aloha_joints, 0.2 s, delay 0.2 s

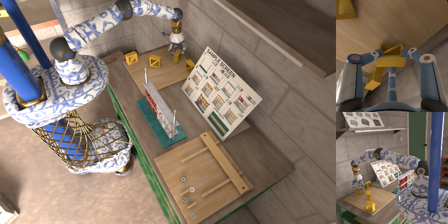R joints -9 70 -9 47 6 62 -7, 699 46 82, 3 -5 -100, 98 18 2, 45, tips 0 -32 147, 28 15 146, -23 13 148. Torso joints 583. Base. Camera 105 -931 992, 28 51 -81, 88 -47 0
[-0.155, 1.218, -0.157, 0.828, 0.104, 1.075, -0.121, 0.31, 0.000, -0.032, 0.147, 0.028, 0.015, 0.146, -0.023, 0.013, 0.148, 0.583, 0.000, 0.000, 0.000]

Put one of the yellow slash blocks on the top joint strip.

[-0.155, 1.100, -0.159, 0.843, 0.094, 1.176, -0.126, 0.21, 0.000, -0.027, 0.145, 0.019, 0.016, 0.144, -0.008, 0.003, 0.142, 0.583, 0.000, 0.000, 0.000]
